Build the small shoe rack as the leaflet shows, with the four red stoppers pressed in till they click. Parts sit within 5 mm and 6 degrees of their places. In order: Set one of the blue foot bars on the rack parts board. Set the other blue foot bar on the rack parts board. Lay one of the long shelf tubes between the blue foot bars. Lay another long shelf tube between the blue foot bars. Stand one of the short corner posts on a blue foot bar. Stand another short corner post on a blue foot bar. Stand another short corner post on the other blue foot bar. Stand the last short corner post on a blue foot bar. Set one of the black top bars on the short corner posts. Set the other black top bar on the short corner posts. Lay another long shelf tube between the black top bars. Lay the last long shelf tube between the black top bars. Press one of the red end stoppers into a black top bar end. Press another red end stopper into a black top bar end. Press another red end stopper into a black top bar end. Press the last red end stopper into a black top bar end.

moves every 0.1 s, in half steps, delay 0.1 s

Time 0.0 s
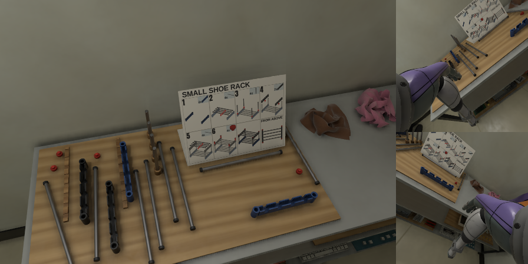C550 R646695299500600500485500599096t515488623i521606624m504606625r487607622e720666250 L468692272500600500515500401096t515512623i521394624m504394625r487393622e494681190

hold
B503500501
B511501502
B523502504
B534503507
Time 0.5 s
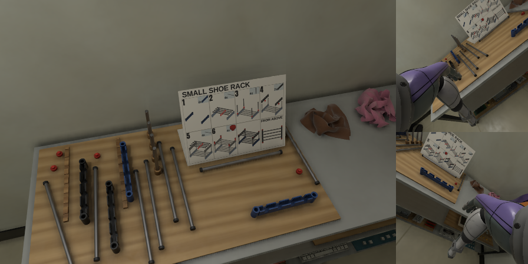C550 R646695300500600500484500599096t515488623i521606624m504606625r487607622e719666252 L468691272500600500516500401096t515512623i521394624m504394625r487393622e493682191

B544504509
B552506510
B560506512
B564507513
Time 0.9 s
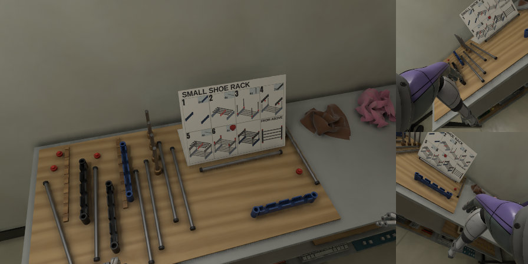C550 R638695322500600500482500598096t515488623i521606624m504606625r487607622e713666272 L460691289500600500518500402096t515512623i521394624m504394625r487393622e489682206

B567507514
B569507514
B568507514
B562506512
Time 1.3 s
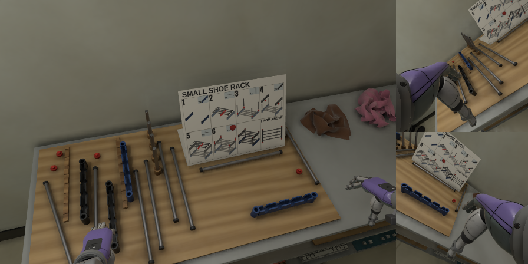C550 R625695351500600500478500597096t515488623i521606624m504606625r487607622e703666303 L448692311500600500522500403096t515512623i521394624m504394625r487393622e481682228

B556505511
B550505510
B542504509
B532503506
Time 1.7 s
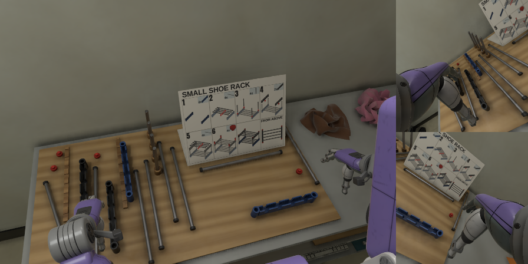C550 R613695375500600500475500597096t515488623i521606624m504606625r487607622e692666331 L439692329500600500525500403096t515512623i521394624m504394625r487393622e474681248

B521502504
B510501502
hold
hold
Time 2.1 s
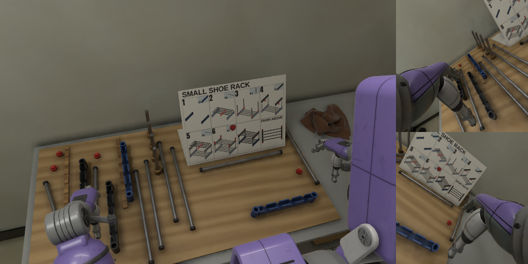C550 R609696382500600500474500596096t515488623i521606624m504606625r487607622e688666342 L435692335500600500526500404096t515512623i521394624m504394625r487393622e470681256

hold
hold
hold
hold
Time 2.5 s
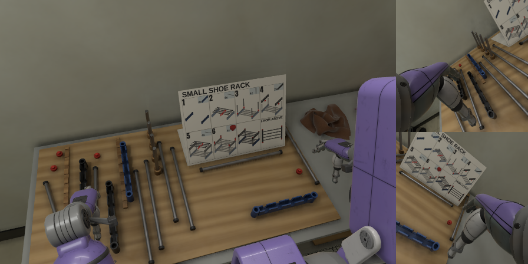C550 R610695382500600500474500596096t515488623i521606624m504606625r487607622e688666341 L435692334500600500526500404096t515512623i521394624m504394625r487393622e471681255

hold
R500504500 L500504500
R500522500497500499500e502508503 L500520500e498512497
R500550500495500498500e501528506 L500538500497500499500e496526493
R501574497492500498500e500548504 L502550499e496538493
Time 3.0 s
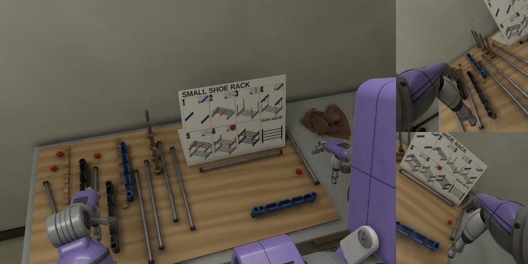C550 R610697382500600499474501596096t515488623i521606624m504606625r487607622e688666342 L435693334500600500526500404096t515512623i521394624m504394625r487393622e471682255

R502580495492500498500e501554502 L500548500e499542494
R502576495492500498500e500554500 L500546500e500544496
R502560495493500499500e499550503 L500534500503500501500e498538497
R501538497e498540505 L498520501e495530498
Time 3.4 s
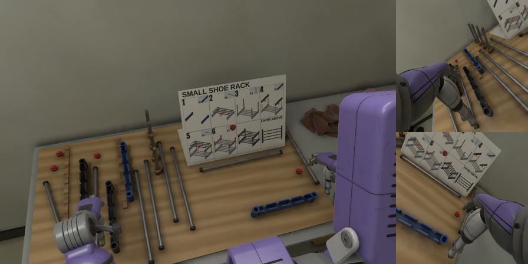C550 R610715381502600492474508596096t515488623i521606624m504606625r487607622e688677342 L436705334500600499526499404096t515512623i521394624m504394625r487393622e470691254

L500506500
hold
hold
R500502500499500498500 L500502500
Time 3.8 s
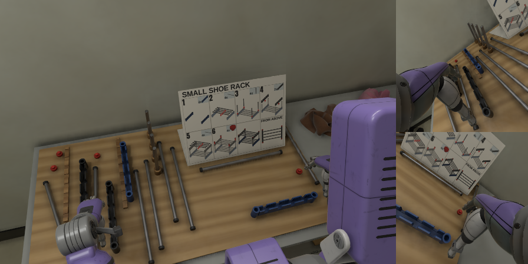C550 R610718380502600492474509596096t515488623i521606624m504606625r487607622e688682343 L436706334500600500526500404096t515512623i521394624m504394625r487393622e470695254

hold
R499502498
R495502496497500504500
R486502492493500508500
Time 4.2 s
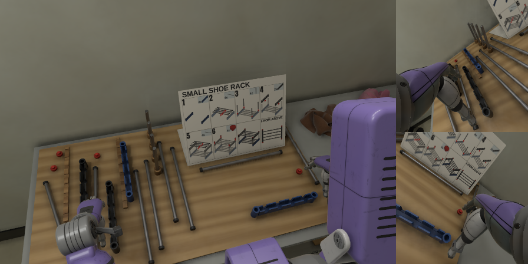C550 R610718380502600491474509596096t515488623i521606624m504606625r487607622e688682343 L436706334500600500526500404096t515512623i521394624m504394625r487393622e470695254

R477500488490500515500
R464500481487502521500e499498503
R453498473481504527500e498498505
R444492465474504535500e497498504
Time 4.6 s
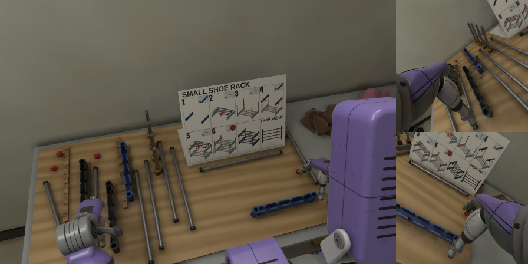C550 R603718376490598483473514595096t515488623i521606624m504606625r487607622e688683343 L436706334500600500526500404096t515512623i521394624m504394625r487393622e470695254

R436486458468506541500e499500503
R430474452461510545500e497500504
R425462448452512549500e496500505
R423448447445514553500e496500505
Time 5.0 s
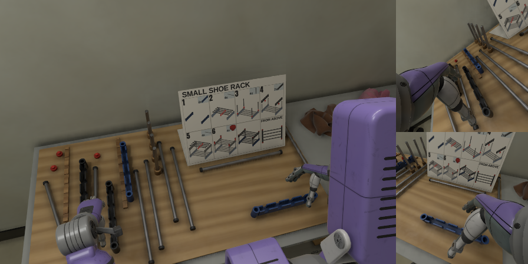C550 R588714366461583461472530591096t515488623i521606624m504606625r487607622e687683345 L436706334500600500526500404096t515512623i521394624m504394625r487393622e470695254

R421432448435518556500e497500506
R425416455427522559500e495500507
R429398462417526560500e495500507
R442386477410526557500e495500507
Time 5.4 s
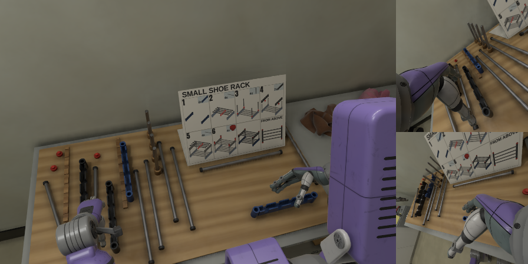C550 R571697355429535439466558574096t515488623i521606624m504606625r487607622e685683346 L436707334500600500526500404096t515512623i521394624m504394625r487393622e470695254

R451374498399528556500e493500508
R464372522390530554500e493502508
R476374548383530553500e493500508
R490388569379528549500e491502509
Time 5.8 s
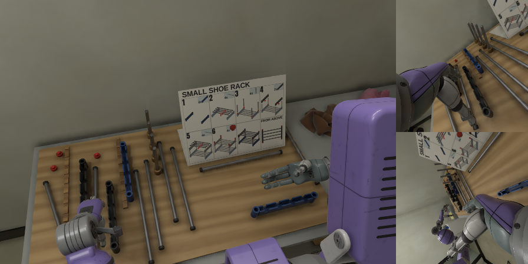C550 R561667357418462458448581528096t515488623i521606624m504606625r487607622e684683348 L436707334500600500526500404096t515512623i521394624m504394625r487393622e470695254

R501406593373528547500e491502509
R511432611369528545500e490502510
R519462622365528545500
R525494623364526543500e490500510
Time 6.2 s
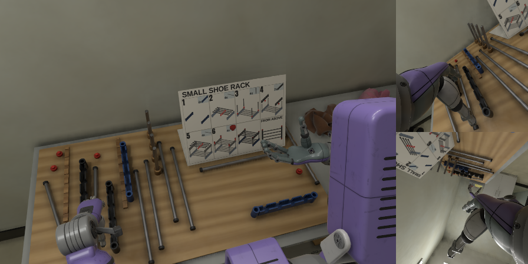C550 R562648380436429530423558472096t515488623i521606624m504606625r487607622e682683351 L436706334500600500526500404096t515512623i521394624m504394625r487393622e470695254

R527524620365526541500
R529552610367528540500
R529574589373530536500
R528584567375530535500e489490517
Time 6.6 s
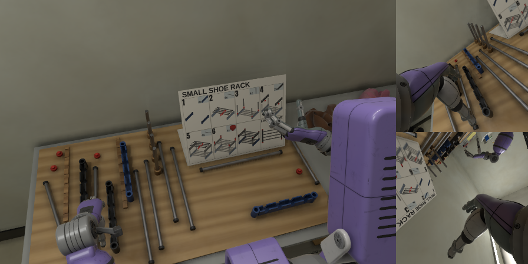C550 R569656406464477590408495462096t515488623i521606624m504606625r487607622e679683353 L436706334500600500526500404096t515512623i521394624m504394625r487393622e470695254

R526590543379532533500e490482519
R522584520387534528500e487482521
R519572497397534525500e482480521
R516560480404536521500e483476523
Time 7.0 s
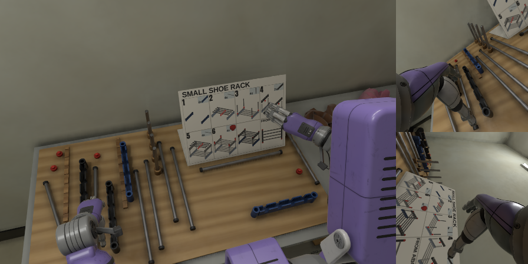C550 R575677414483551584409458507096t515488623i521606624m504606625r487607622e677680357 L436706334500600500526500404096t515512623i521394624m504394625r487393622e470695254

R514544467411538517500e482472526
R514530460423538513500e484466525
R513514454432538510500e481468524
R514504451441536505500e485466522
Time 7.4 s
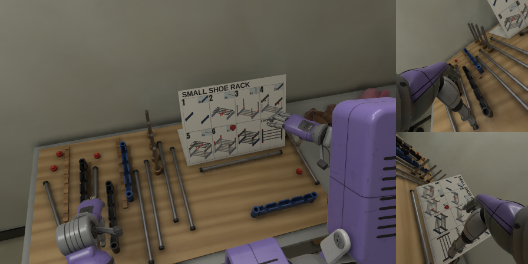C550 R578688405492590543423466555096t515488623i521606624m504606625r487607622e673675362 L436707334500600500526500404096t515512623i521394624m504394625r487393622e470695254

R516496455451532502500e487466518
R516492459461528499500e488468516
R515490464469526497500e487472514
R513490470477522496500e488476511
